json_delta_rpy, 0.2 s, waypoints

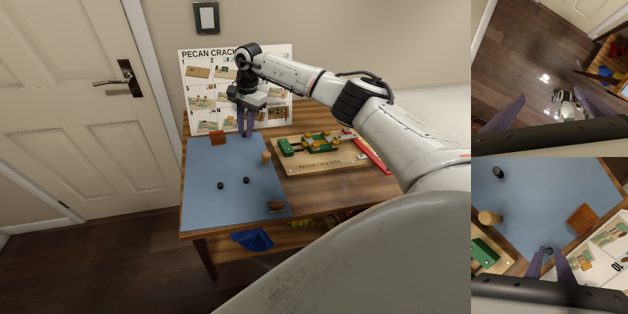R 587 -334 30, 0 0 -100, 94 33 0, 28. L 347 349 190, 0 0 -100, 33 -94 0, 128. Base. Head -29 46. Camera 140 -40 445, 61 -34 -72, -49 -87 0

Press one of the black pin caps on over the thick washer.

{"right": {"position": {"x": 0.2, "y": 0.1, "z": -6.8}, "rotation": {"roll": 0.0, "pitch": -0.1, "yaw": 0.0}}}
